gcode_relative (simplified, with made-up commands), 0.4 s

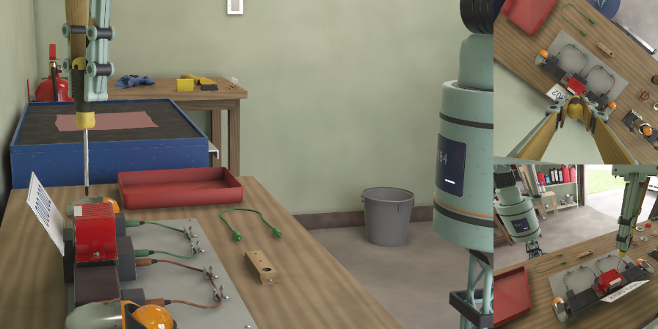R 906 354 306, 5 2 -100, -50 86 -1, 32. Camera 909 1420 434, -21 -95 -23, -98 22 0

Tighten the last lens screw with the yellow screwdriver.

G91 G1 X1.4 Y-26.4 Z-0.1 A-2.0 B0.2 C30.0 S0.0
